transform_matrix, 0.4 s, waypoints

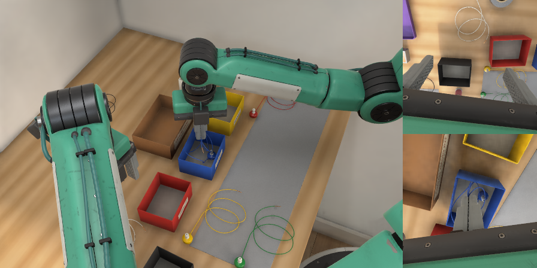R 558 19 852, 1 1 -100, -77 -64 -2, 0. L 547 301 971, 0 0 -100, 0 -100 0, 110. Camera 190 512 1573, 39 -52 -76, -83 -56 -4
right matrix: 0.635 -0.772 0.015 0.558 -0.772 -0.635 0.006 0.019 0.005 -0.015 -1.000 0.852; gripper: 0.000
left matrix: 1.000 0.000 -0.002 0.547 0.000 -1.000 -0.002 0.301 -0.002 0.002 -1.000 0.971; gripper: 0.110

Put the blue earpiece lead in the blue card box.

right matrix: 0.624 -0.782 0.007 0.559 -0.782 -0.624 -0.004 0.019 0.008 -0.003 -1.000 0.812
